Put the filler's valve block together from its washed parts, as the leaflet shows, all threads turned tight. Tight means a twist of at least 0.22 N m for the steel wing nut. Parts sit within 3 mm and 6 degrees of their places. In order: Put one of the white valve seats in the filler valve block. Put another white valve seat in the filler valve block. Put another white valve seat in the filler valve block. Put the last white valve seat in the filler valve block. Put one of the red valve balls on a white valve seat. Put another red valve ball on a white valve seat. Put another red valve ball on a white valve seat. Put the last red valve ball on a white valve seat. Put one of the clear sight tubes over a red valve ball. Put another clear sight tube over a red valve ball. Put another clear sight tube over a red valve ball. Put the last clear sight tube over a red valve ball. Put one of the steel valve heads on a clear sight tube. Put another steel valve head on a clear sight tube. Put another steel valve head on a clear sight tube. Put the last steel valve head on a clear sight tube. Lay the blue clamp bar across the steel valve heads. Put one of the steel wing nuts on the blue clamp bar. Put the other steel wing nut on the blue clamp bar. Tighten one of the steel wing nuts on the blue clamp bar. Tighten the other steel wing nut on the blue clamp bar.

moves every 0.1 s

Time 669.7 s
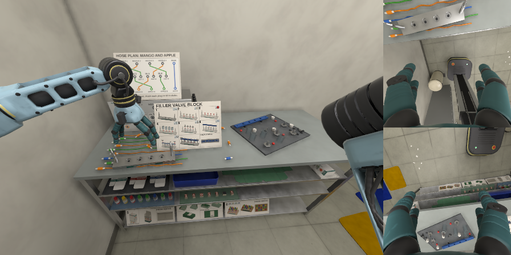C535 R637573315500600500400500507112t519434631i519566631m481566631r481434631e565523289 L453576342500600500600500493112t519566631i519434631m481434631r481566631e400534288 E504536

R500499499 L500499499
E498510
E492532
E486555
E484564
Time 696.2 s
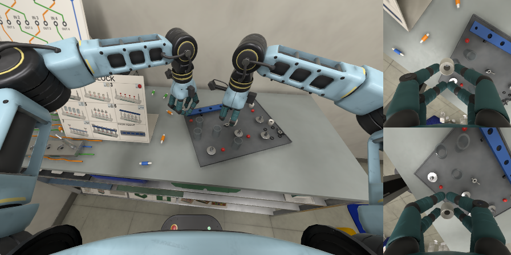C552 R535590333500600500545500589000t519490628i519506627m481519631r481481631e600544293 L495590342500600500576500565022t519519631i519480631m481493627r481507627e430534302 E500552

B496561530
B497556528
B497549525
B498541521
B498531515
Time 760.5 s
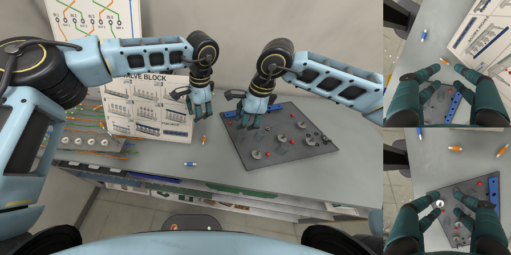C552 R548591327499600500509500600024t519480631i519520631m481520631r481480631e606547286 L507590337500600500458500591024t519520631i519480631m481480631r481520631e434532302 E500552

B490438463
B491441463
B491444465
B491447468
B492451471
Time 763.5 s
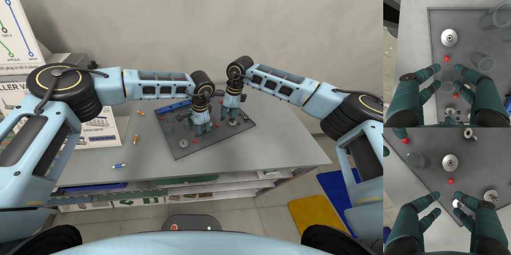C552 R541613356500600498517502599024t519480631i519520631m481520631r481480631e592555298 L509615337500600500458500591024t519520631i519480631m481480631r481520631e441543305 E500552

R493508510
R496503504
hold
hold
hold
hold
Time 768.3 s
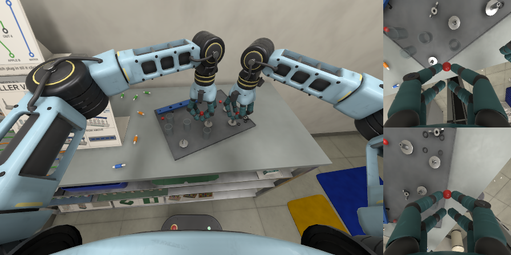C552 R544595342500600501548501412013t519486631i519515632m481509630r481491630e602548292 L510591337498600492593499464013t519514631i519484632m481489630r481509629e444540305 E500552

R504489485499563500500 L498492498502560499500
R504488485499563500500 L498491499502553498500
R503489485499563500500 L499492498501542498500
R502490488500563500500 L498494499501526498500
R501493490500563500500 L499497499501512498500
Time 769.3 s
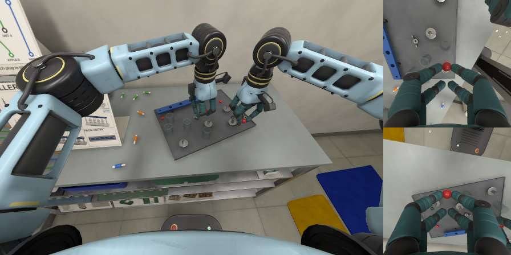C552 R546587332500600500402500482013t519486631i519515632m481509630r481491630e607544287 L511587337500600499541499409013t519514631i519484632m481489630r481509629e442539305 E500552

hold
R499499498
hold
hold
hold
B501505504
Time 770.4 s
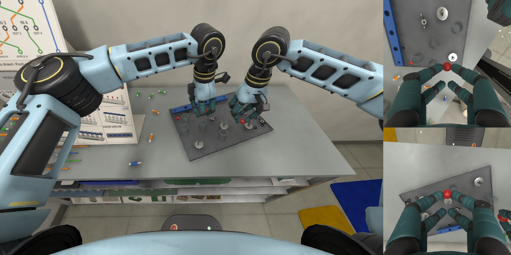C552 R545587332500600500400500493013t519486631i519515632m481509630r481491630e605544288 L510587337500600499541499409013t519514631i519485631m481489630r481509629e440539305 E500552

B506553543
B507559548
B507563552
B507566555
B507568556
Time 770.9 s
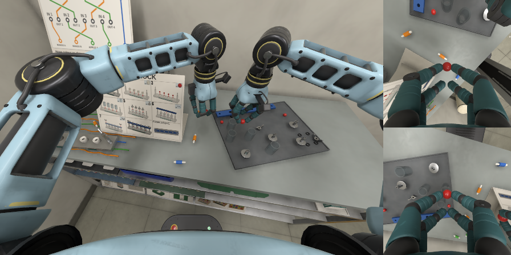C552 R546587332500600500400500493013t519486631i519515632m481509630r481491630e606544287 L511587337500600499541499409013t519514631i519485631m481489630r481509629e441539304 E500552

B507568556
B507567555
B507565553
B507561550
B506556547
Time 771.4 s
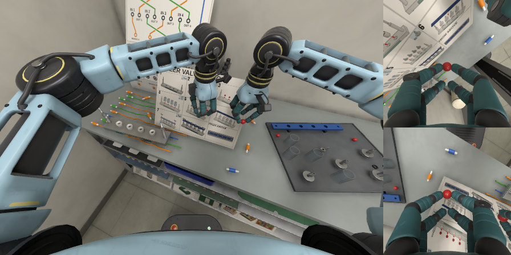C552 R546587332500600500400500493013t519486631i519515632m481509630r481491630e603544289 L511587337500600499541499409013t519514631i519485631m481489630r481509629e438539304 E500552

B506551542
L502499498501500500500 B506544536
B505536529
Ri500493497 B503527523
L503500498 B502519516
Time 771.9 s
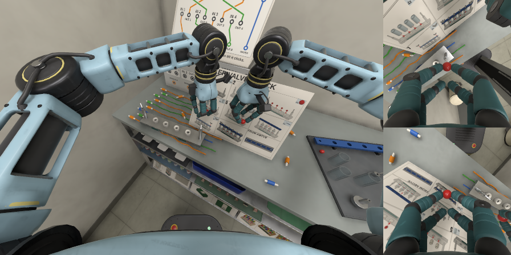C552 R546587332500600500400500493013t519486631i519515631m481509630r481491630e608544287 L512587337501600500541500409013t519514631i519485631m481489630r481509629e443539304 E500552

B502510508
hold
hold
hold
L499499499
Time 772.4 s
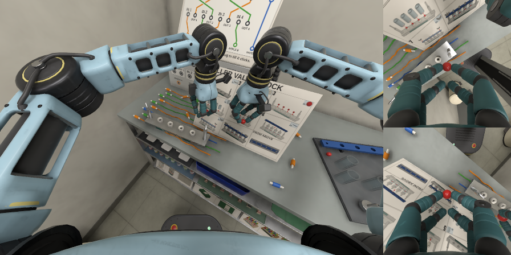C552 R546587332500600500400500493013t519485631i519514631m481509630r481491630e607544287 L511587337500600500541500409013t519514631i519485631m481489630r481509629e441539305 E500552

hold
hold
hold
hold
R487499503 L488499504
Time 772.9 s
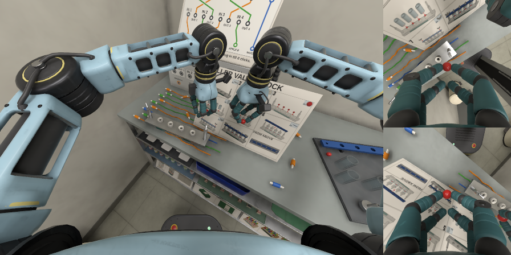C552 R546587332500600500400500493013t519485631i519514631m481509630r481491630e607544287 L511587337500600500541500409013t519514631i519485631m481489630r481509629e442539305 E500552

R472499509 L474499510
R455499515 L458500517
R444499520 L447500522
R437499522 L441500524
R436499522 L440499525
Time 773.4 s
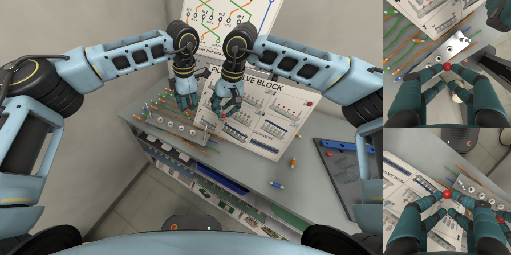C552 R527587339500600499400500493013t519485631i519514631m481509630r481491630e591542298 L493587345501600500541500409013t519514631i519485631m481489630r481509629e429540303 E500552

R439499520 L444499523
R444499518 L449499521
R455499515 L460499516
R468500511 L471499512
R483500506 L485499506500501501500
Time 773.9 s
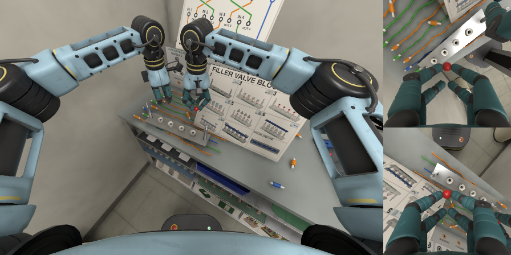C552 R504587347501600499400501493013t519485631i519514631m481509630r481491630e567541305 L472587355501600500541499409013t519514631i519485631m481489630r481509629e419541300 E500552

hold
R500499499
hold
hold
hold
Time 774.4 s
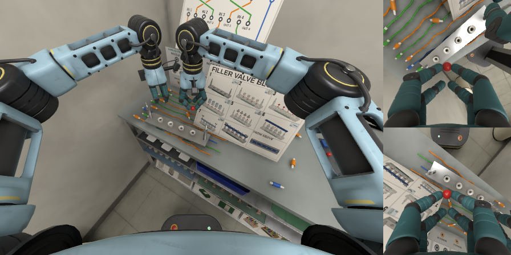C552 R502587348500600500400500493013t519485631i519514631m481509630r481491630e565541305 L471587355500600500540500408013t519514631i519485631m481489630r481509629e418541300 E500552

hold
hold
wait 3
R502499499 L502499498
hold
hold
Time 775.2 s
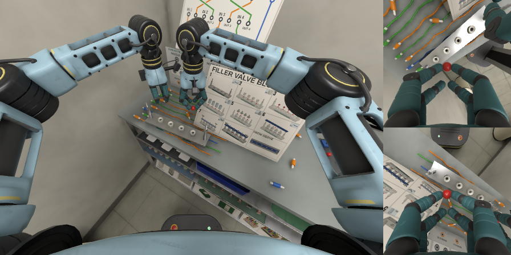C552 R503587348500600500400500493013t519485631i519514631m481509630r481491630e565541305 L471587355500600500540500408013t519514631i519485631m481489630r481509629e418541300 E500552

hold
hold
R501513499 L500513499
R501527500501501500500 L500527500501499500500
R501542500 L500542500
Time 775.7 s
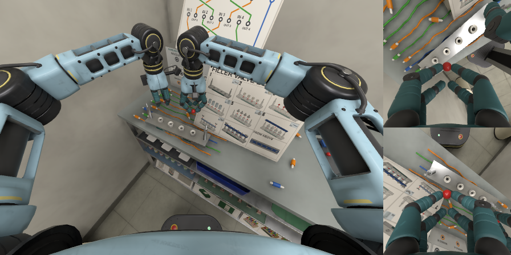C552 R503593349500600500400500493013t519485631i519514631m481509630r481491630e566543305 L471593356500600500541500409013t519514631i519485631m481489630r481509629e418543301 E500552

R501550500 L500550501
R500555499 L500555500
R500555499 L500555499
R500551499 L500551498
R501544499 L500544498
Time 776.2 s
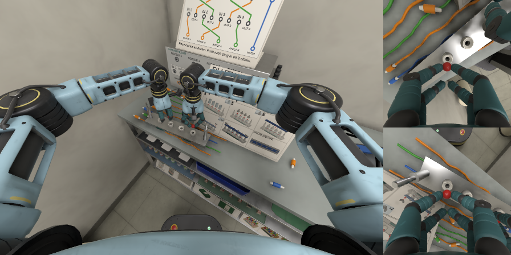C552 R503617349500600500400500494013t519485631i519514631m481509630r481491630e566554306 L471617356500600500541500409013t519514631i519485631m481489630r481509629e418553301 E500552

R501533498 L500534498
R501524498 L500523499
R501513499 L500513499
R501505499
hold
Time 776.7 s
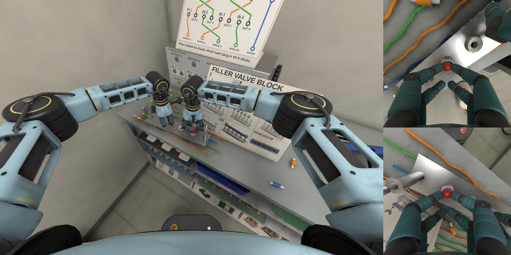C552 R503625349500600501400500494013t519485631i519514631m481509630r481491630e566559306 L471625356500600500541500409013t519514631i519485631m481489630r481509629e418558301 E500552

Ri500495499
hold
Rt500503499i500496499 Lt500497499i500505498
Rt500501500i500498500 Lt500499500i500502500
Rt500499500i500501500m500501500r500499500 Lt500501500i500499500m500499500r500501500
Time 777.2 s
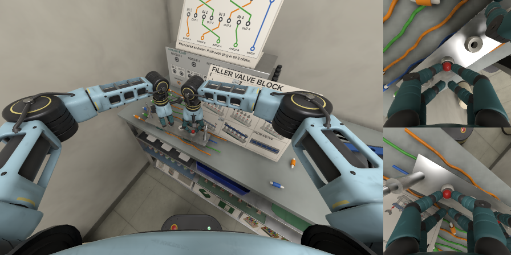C552 R503625349500600501400500494014t519485632i519515631m481509630r481491630e566559306 L471625356500600500541500409014t519514631i519484632m481489630r481509629e418558301 E500552

Rt500497500i500503500m500504500r500496500 Lt500504500i500497500m500496500r500504500
Rt500495499i500505499m500506500r500494500 Lt500506500i500495499m500494500r500506500
Rt500494500i500507500m500509501r500492501 Lt500506500i500495499m500493501r500508501
Rt500497500i500506500m500508501r500493501 Lt500505500i500498500m500494501r500507502
Ri500502500r500494501 L501499498t500502500r500505501
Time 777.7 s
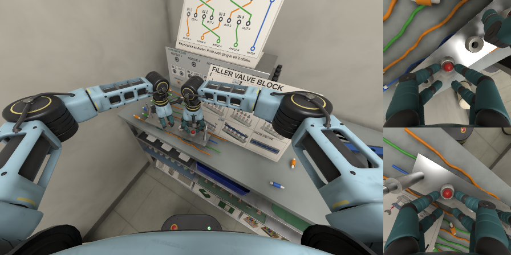C552 R503625349500600501400500494026t519479631i519522631m481517631r481483630e566559305 L471625356500600500541500409026t519521631i519479631m481482630r481517630e418558301 E500552

Rt500501500i500499500 Lt500499500r500504501
Lt500499500
Rm500501500 Lt500499500
Lm500499500
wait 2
R500494499499500500500 L500494499
R500489499 L500489499
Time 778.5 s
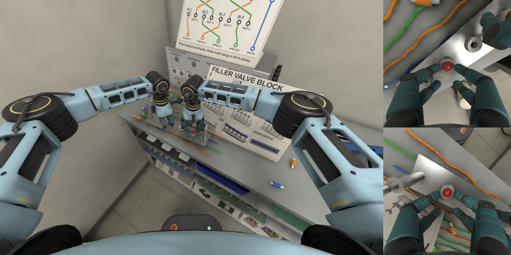C552 R503624349500600500400500494024t519480631i519520631m481520631r481480631e566559305 L471624356500600500541500409024t519520631i519480631m481480631r481520631e418558301 E500552

R501482499 L500483499
R501475499 L500476499
R501460499 L501462499e500482501
R500446499 L500448498e500475500
R500438498 L496438497
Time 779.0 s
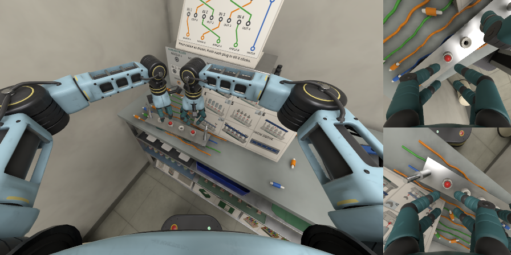C552 R503608349500600500400500494024t519480631i519520631m481520631r481480631e567552306 L471609356500600501541501409024t519520631i519480631m481480631r481520631e417551301 E500552

R499440497 L491438495499498500500
R498451496 L481454492499488500500
R497465495 L473472489499475500500
R498481496 L467486488499460500500
L465491487499450500500
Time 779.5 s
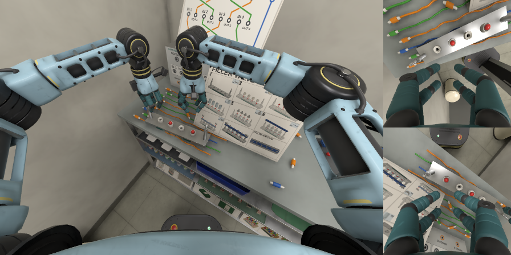C552 R502590348500600500400500494024t519480631i519520631m481520631r481480631e566543305 L460592352501600500570500429024t519520631i519480631m481480631r481520631e409543297 E500552

R500498498 L464493487499444500500
L464495487499442501500
L465497487499442501500
L467498487500442501500e479497482
L468498488500442500500
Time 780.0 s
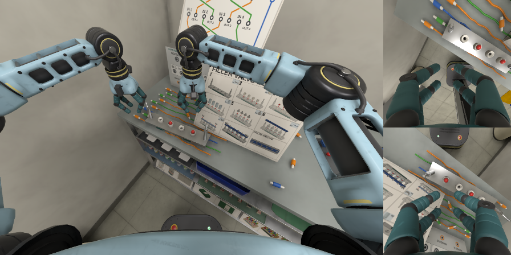C552 R502590348500600500400500494024t519480631i519520631m481520631r481480631e566543305 L444591347500600501599500511024t519520631i519480631m481480631r481520631e397543288 E500552

L471498488500442500500
L475498490499442500500
L480498492499443500500
L484498493499450500500
L488499494499460501500
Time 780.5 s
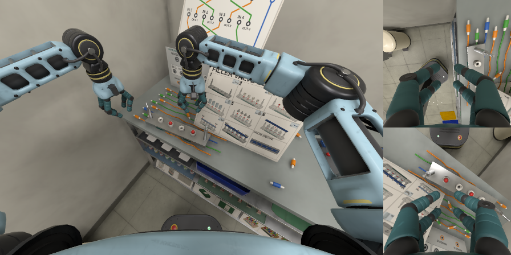C552 R502590348500600500400500494024t519480631i519520631m481520631r481480631e566543305 L434590343501600500561499579024t519520631i519480631m481480631r481520631e390544281 E500552

L493499496500475501500
L497499498
hold
hold
hold
B500498498
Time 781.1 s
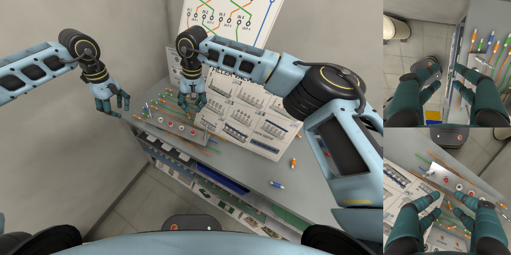C552 R502590348500600500400500494024t519480631i519520631m481520631r481480631e566543305 L432590343500600500542500591024t519520631i519480631m481480631r481520631e389544279 E500552

B498491491
B495481481
B493470471
B491461461
B488454453
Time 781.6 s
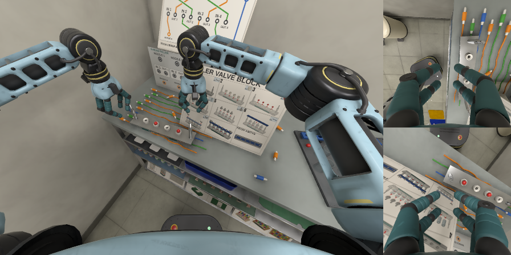C552 R503590348500600500400500494024t519480631i519520631m481520631r481480631e568543305 L433590343500600500542500591024t519520631i519480631m481480631r481520631e391543280 E500552

B486447447
B485442442
L500499497500500500500 B484438438
B482436436
B482436435
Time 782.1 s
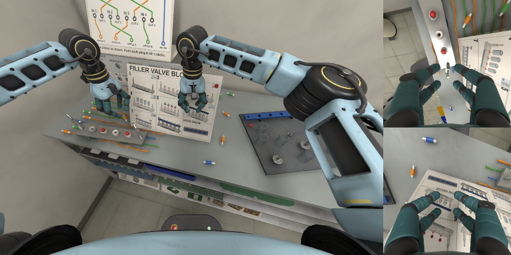C552 R502590347500600500400500494024t519480631i519520631m481520631r481480631e566543305 L432591342500600500542500591024t519520631i519480631m481480631r481520631e390544279 E500552

B483437436
B484439439
B485443443
B487449449
B489457456
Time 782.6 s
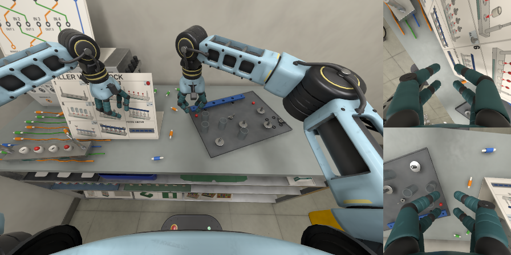C552 R502590348500600500400500494024t519480631i519520631m481520631r481480631e565543305 L432590342500600500542500591024t519520631i519480631m481480631r481520631e388544279 E500552

L498500499 B491465464
B493474473
B496483484
B499493493
B502494494
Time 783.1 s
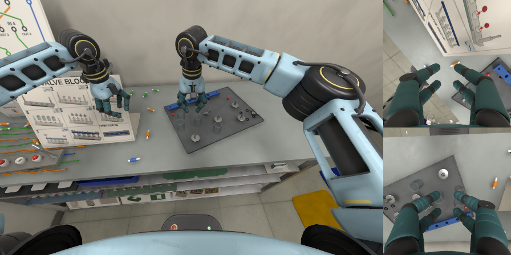C552 R501590348500600500400500494024t519480631i519520631m481520631r481480631e564543306 L431590343499600500542500591024t519520631i519480631m481480631r481520631e388544280 E500552

B506487486
B510477476
B513468466
B516459457
B518451450
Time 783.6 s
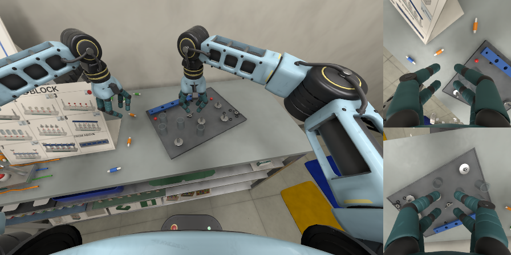C552 R503591348500600500400500494024t519480631i519520631m481520631r481480631e567543305 L433590343500600500543500591024t519520631i519480631m481480631r481520631e391544280 E500552

B520445444
B521441439
B522439436
B523438435
B523438436
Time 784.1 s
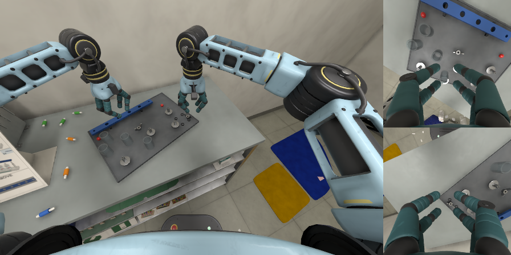C552 R502590348500600500400500494024t519480631i519520631m481520631r481480631e566543305 L432590343500600500542500591024t519520631i519480631m481480631r481520631e390544279 E500552

B522440438
B520444442
B518449447
B516456454
B514464462
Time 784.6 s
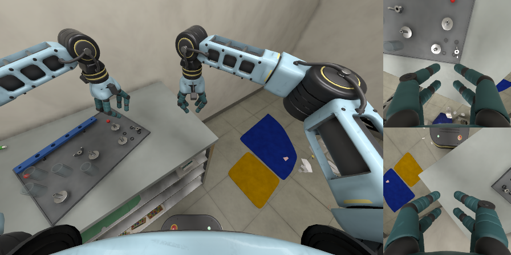C552 R502590347500600500400500494024t519480631i519520631m481520631r481480631e565543305 L432590342500600500542500591024t519520631i519480631m481480631r481520631e388544279 E500552

B511473471
B507483481
B503492491
hold
hold
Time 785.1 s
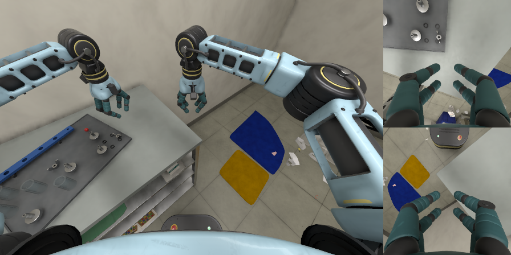C552 R502590347500600500400500494024t519480631i519520631m481520631r481480631e565543305 L432590342500600500542500591024t519520631i519480631m481480631r481520631e388544279 E500552

hold
hold
hold
hold
hold
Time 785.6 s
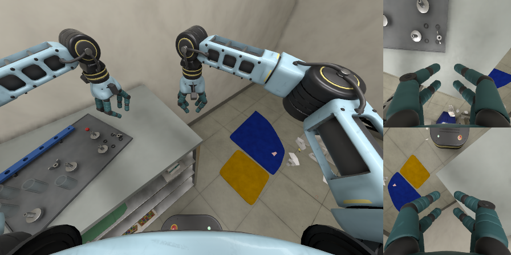C552 R502591348500600500400500494024t519480631i519520631m481520631r481480631e565543305 L432590343500600500542500591024t519520631i519480631m481480631r481520631e389544279 E500552

hold
R501499499
hold
hold
L488505501
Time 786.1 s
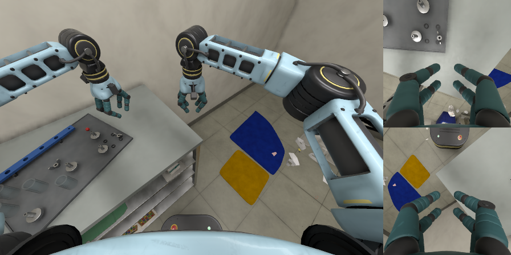C552 R502590348500600500400500494024t519480631i519520631m481520631r481480631e566543305 L432590343500600500542500591024t519520631i519480631m481480631r481520631e389544279 E500552

L472511503
L455518505
L444522506
L437525507
L434527508
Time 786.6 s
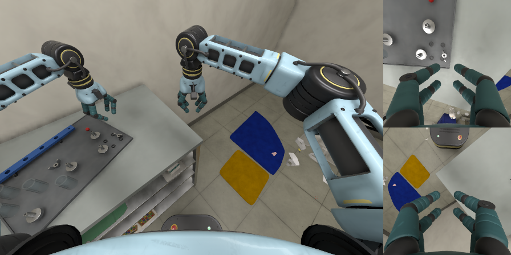C552 R502590348500600500400500494024t519480631i519520631m481520631r481480631e566543305 L415597345501600500542500591024t519520631i519480631m481480631r481520631e385548274 E500552

L434527508
L434526508
L436525507
L441523506
L453518505
